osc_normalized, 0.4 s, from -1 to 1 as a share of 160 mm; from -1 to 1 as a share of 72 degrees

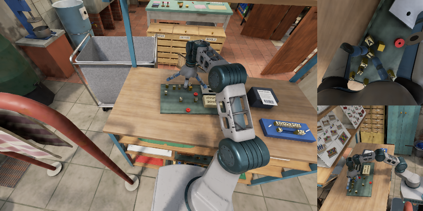R 678 90 46, 1 0 -100, -99 13 -1, 25, tips 0 -22 157, 124 0 138, 0 22 158, -124 0 138. Base. Camera 14 174 651, 60 9 -79, 15 -99 0

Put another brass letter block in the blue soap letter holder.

[0.003, 0.002, -0.004, 0.000, 0.000, 0.000, 0.84, 0.000, 0.038, 0.000, 0.026, 0.000, -0.020, 0.000, -0.038, 0.001, -0.019, 0.000, -0.019, 0.000, 0.000, 0.000]
